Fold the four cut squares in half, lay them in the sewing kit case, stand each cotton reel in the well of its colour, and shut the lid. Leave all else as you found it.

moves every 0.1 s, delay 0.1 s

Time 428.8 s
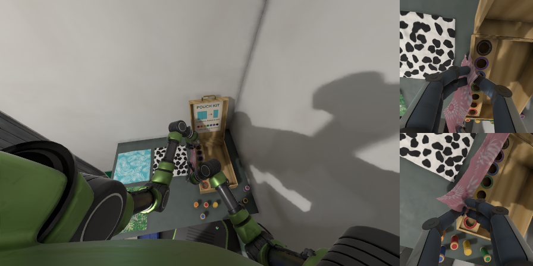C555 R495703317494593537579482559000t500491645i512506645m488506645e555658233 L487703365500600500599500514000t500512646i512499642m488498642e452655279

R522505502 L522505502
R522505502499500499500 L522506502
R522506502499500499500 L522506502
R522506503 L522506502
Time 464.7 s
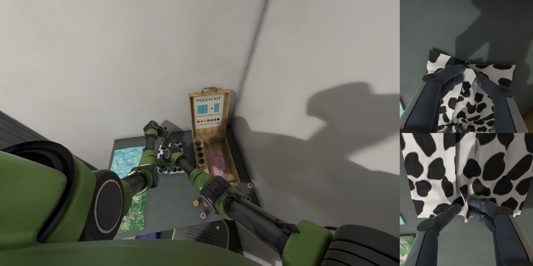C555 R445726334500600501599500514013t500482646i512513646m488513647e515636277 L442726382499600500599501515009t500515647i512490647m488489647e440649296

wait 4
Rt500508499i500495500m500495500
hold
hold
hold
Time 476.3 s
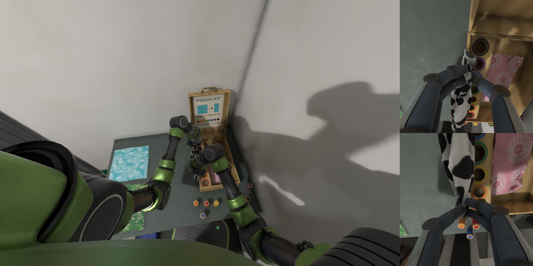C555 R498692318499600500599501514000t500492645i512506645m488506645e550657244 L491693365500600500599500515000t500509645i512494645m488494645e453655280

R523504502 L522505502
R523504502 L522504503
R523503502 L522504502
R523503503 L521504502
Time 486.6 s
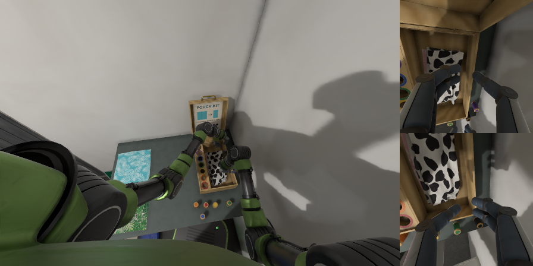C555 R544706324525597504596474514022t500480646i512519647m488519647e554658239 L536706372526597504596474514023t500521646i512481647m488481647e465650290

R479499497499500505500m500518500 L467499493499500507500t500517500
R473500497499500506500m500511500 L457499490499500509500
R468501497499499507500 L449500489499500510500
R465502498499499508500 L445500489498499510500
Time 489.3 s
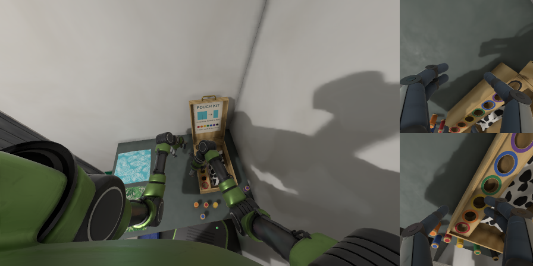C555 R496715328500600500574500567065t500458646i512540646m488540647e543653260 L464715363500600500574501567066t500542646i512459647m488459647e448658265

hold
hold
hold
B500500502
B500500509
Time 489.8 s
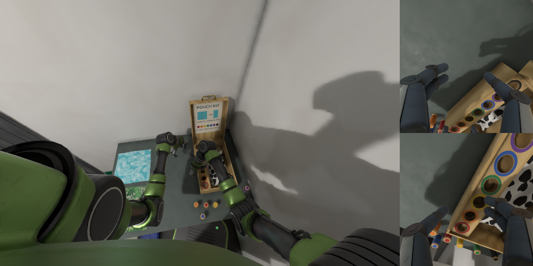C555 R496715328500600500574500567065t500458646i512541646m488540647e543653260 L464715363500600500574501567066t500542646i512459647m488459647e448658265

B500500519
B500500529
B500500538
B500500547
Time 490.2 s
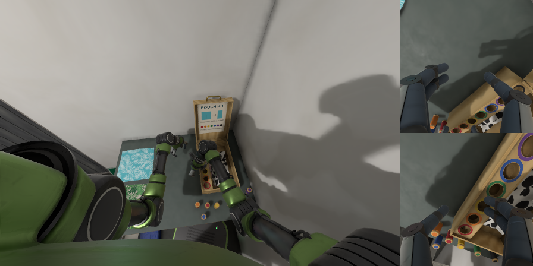C555 R496715328500600500574500567065t500458646i512541646m488540647e543653260 L464715363499600500574501567066t500542646i512459647m488459647e448658265

B500500555
B500500562
B500500568
B500500573
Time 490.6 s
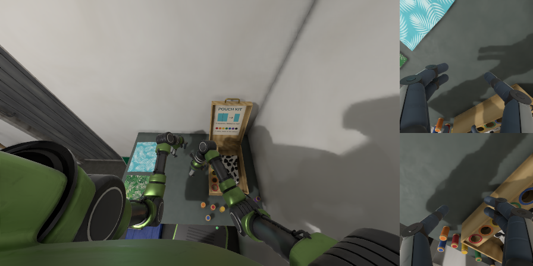C555 R496715328500600500574500567065t500458646i512540646m488540647e543653260 L464715363500600500574501567066t500542646i512459647m488459647e448658265

B500499577
B500499579
B500500581
B500500581
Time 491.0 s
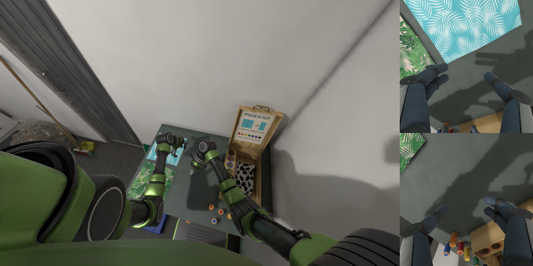C555 R496715328500600500574500567065t500458646i512540646m488540647e543653260 L464715363500600500574501567066t500542646i512459647m488459647e448658265

B500500581
B500500578
B500500574
B500500570
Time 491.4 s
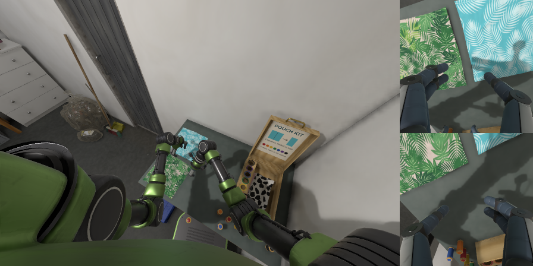C555 R496715328500600500574500567065t500458646i512540646m488540647e543653260 L464715363500600500574501567066t500542646i512459647m488459647e448658265

B500500564
B500500557
B500500549
B500500541
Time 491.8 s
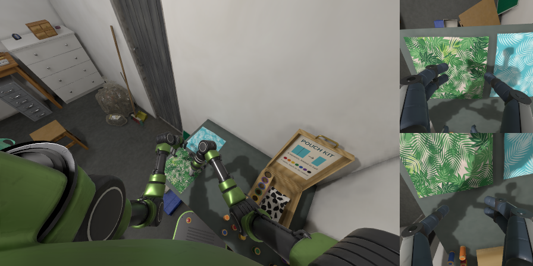C555 R496715328500600500574500567065t500458646i512540646m488540647e543653260 L464715363500600500574500567066t500542646i512459647m488459647e448658265

B500500532
B500500523
B500500513
hold
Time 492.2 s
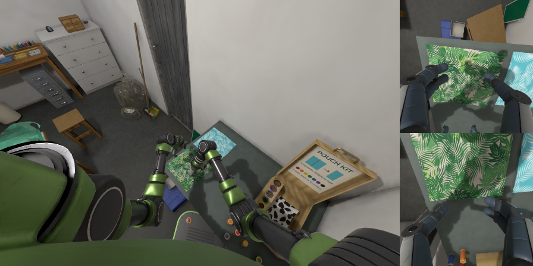C555 R496715328500600500574500567065t500458646i512540646m488540647e543653260 L464715363500600500574500567066t500542646i512459647m488459647e448658265

hold
hold
hold
hold
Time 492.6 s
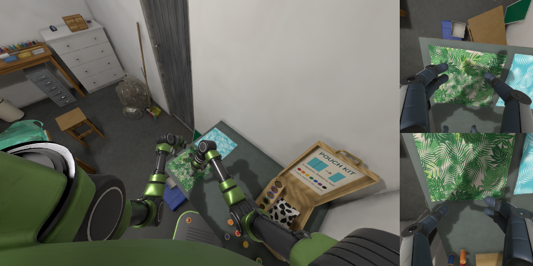C555 R496715328500600500574500567065t500458646i512541646m488540647e543653260 L464715363500600500574501567066t500542646i512459647m488459647e448658265

R501503499 L501503499
R502508498500501500500 L502508499500501500500
R503517498 L503517500
R503525497501502500500 L504525500500502500500
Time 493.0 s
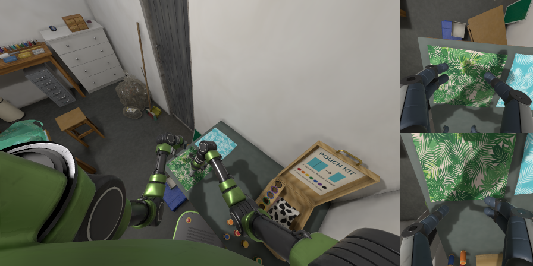C555 R496717328500600500574500567065t500458646i512541646m488540647e543653260 L465717363500600500574501567066t500542646i512459647m488459647e448658265

R503532498 L504531500
R503535498501502500500 L503534500500502501500
R502536498 L502535499
R501535498 L501534499
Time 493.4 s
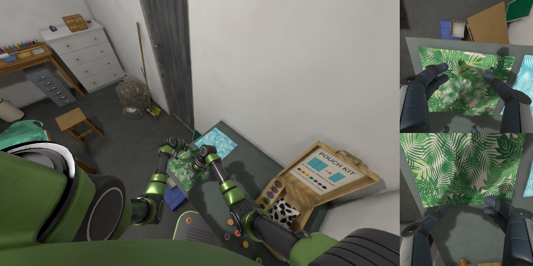C555 R497726327500600500575500566065t500458646i512540646m488540647e543653260 L465726364499600499575501566066t500542646i512459647m488459647e448658267

R501530498 L500530499
R501524498 L500524499
R500516499 L501516499
R500511499 L501511499
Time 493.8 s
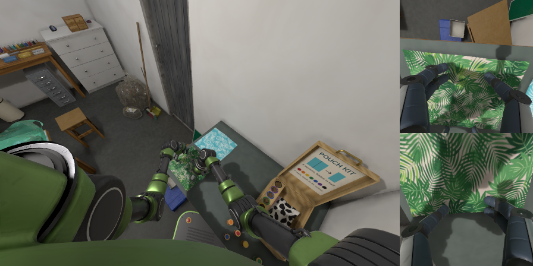C555 R497737327500600500576500565065t500458646i512540646m488540647e542652263 L466737364499600499576502565066t500542646i512459647m488459647e448657269

R500507499 L501507499
R501506499 L500505499
R501505499 L500504499
L500503499
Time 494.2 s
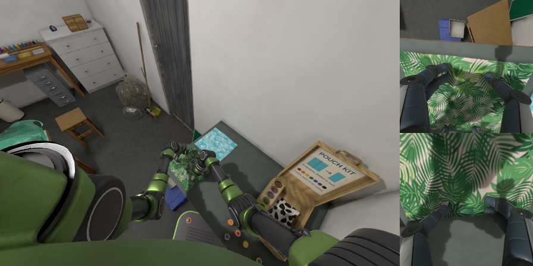C555 R497740327500600500576500565065t500458646i512540646m488540647e542651264 L466740364499600499576501565066t500542646i512459647m488459647e448657270

R500502499
hold
hold
Rt500499500
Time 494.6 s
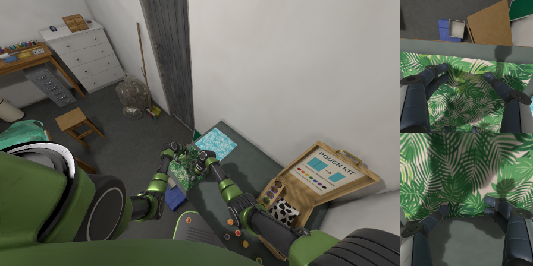C555 R497741327500600501576499565065t500458645i512541646m488541647e541651265 L465741364499600500576501565066t500542646i512459647m488459647e448657271

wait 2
Rm500501500 Lt500494500i500506500m500506500
hold
Lt500493500m500506500
Lt500491499i500503500
L500501499t500489499
Lt500489499
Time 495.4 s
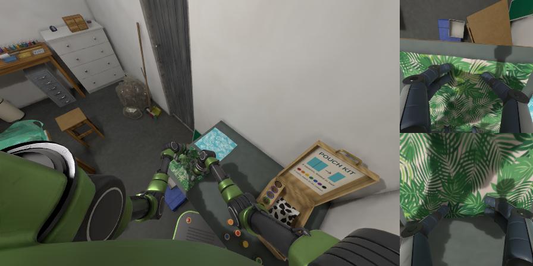C555 R497741327500600500576500565065t500458645i512541646m488541646e541651265 L465741364499600500576501565055t500536646i512464647m488464647e448657271

Rt500498500 Lt500498500
Lt500504500
Lt500507501
Ri500501500 Lt500511501
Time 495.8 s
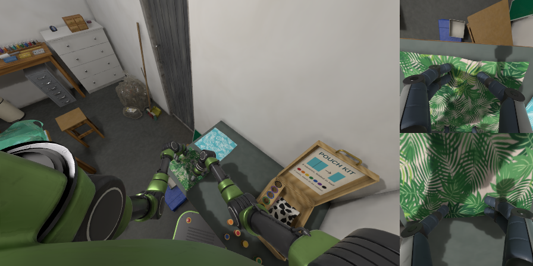C555 R497741327500600501576499565065t500458645i512541646m488541646e541651265 L465741364499600499576502565048t500529645i512465647m488464647e448657271

Ri500501501 Lt500514501
Lt500517500
Lt500515500
Lt500507500
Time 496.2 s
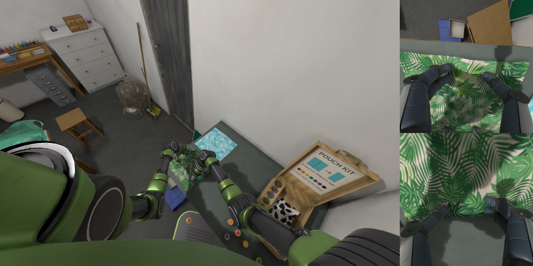C555 R497741328500600501576499565065t500458645i512541647m488541646e541651265 L465741364499600499576501565059t500541646i512465647m488465647e448657271

Rt500506500i500494500m500494500 Lt500495501
Lt500485500
Rt500506500m500494500 Lt500484500
hold
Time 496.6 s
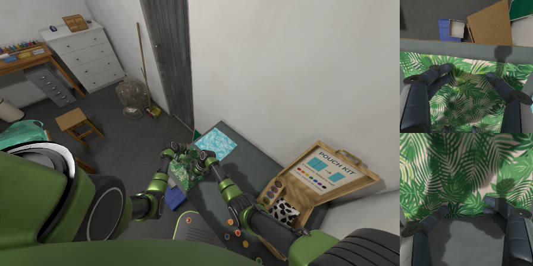C555 R497740328500600501576499565062t500460645i512540647m488538647e541651265 L466740364499600500576501565062t500544646i512465647m488465647e448657271

hold
hold
hold
hold
hold
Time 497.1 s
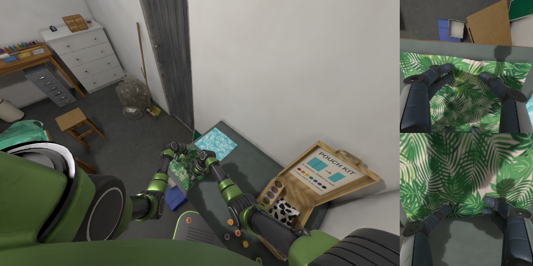C555 R497740327500600501576499565059t500462645i512539647m488536647e541651265 L466740364499600500576501565051t500534646i512465647m488465647e448657271

hold
Lt500493499i500505500m500505500
Lt500490499
Lt500489498m500505500
hold
Lt500501500
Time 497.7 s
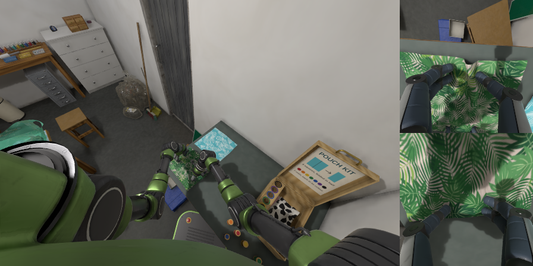C555 R497740328500600501576499565058t500462645i512539647m488536647e541651265 L465741364499600499576501565039t500524645i512469647m488468647e448657271

Lt500506501
Lt500507501
hold
Lt500504501
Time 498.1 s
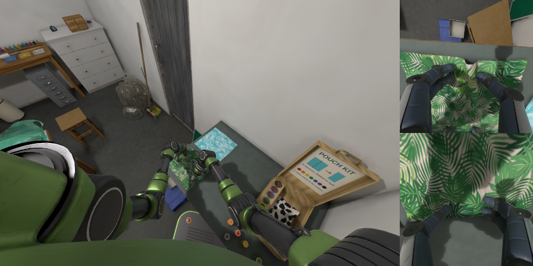C555 R497740328500600501576499565058t500462645i512539647m488536647e541651265 L465741364498600499576502565042t500528645i512469647m488468647e448657271

hold
Lt500505501
Lt500507501
Lt500508501
Lt500509501
Rt500506500m500496500
Rt500507500i500490500m500494500 Lt500505501
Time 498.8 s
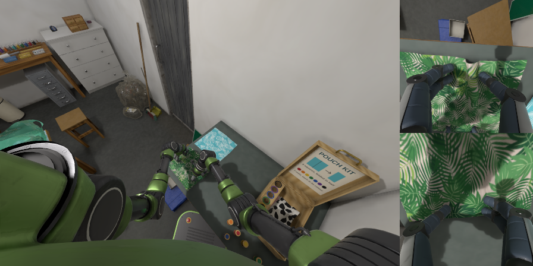C555 R497740328500600501576499565058t500462645i512539647m488536647e541651265 L465741364499600499576501565046t500532646i512469647m488469647e448657271

Lt500502501
Lt500499501
Lt500496501
Lt500494500
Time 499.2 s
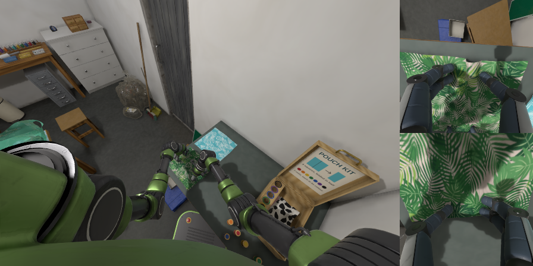C555 R497740328500600501576499565050t500466646i512535647m488531647e541651265 L465740364499600500576501565046t500533646i512470647m488469647e448657271

Lt500494500
Lt500494498
hold
Lt500496497
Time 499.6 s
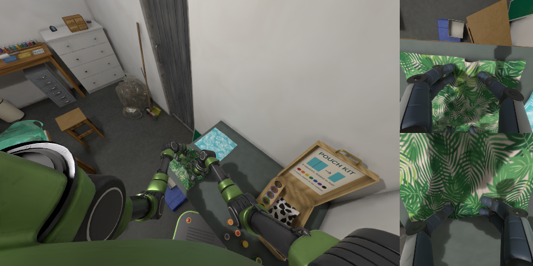C555 R497740328500600501576499565049t500467646i512534647m488530647e541651265 L466740364499600500576501565043t500530646i512470647m488470647e448657271

Lt500501499
Lt500504500
Lt500505501
Lt500503501
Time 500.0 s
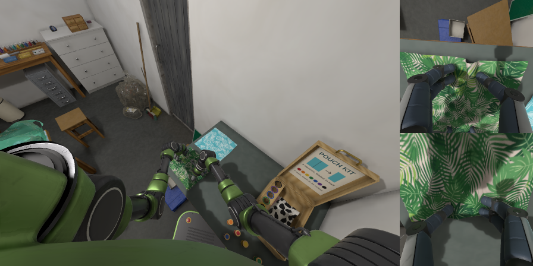C555 R497740328500600501576499565048t500467646i512534647m488530647e541651265 L465741364499600499576501565039t500527644i512471646m488472646e448657271

Lt500502501
Lt500493501i500507500m500507500
Lt500490500
Lt500484500
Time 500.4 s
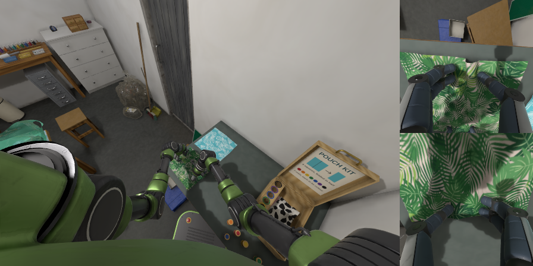C555 R497740328500600501576499565048t500467646i512534647m488530647e541651265 L466740364499600499576501565037t500528646i512474646m488474647e448657271

L500501498t500482499
Lt500485499
Lt500493499
Lt500505499
